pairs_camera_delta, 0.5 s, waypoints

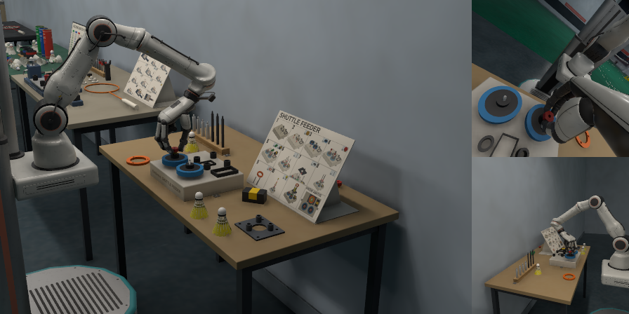R -231 -35 2257, 1 94 34, -91 14 -38, 20, tips 23 46 176, 34 87 178, 9 88 177, -15 61 79, -31 60 72. Base. Camera 875, 0 -94 -35

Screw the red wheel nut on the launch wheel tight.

position x=+0 y=+1 z=+1 rotation rx=+1.0 ry=+38.9 rz=+14.6 grip=-15 thumb thumb_x=+0 thumb_y=+16 thumb_z=-5 index index_x=-1 index_y=-7 index_z=-2 middle middle_x=-1 middle_y=-7 middle_z=-3 ring ring_x=+0 ring_y=+0 ring_z=+0 little little_x=+1 little_y=+0 little_z=+0 | base forward=+0 left=+0 turn_left=+0.0
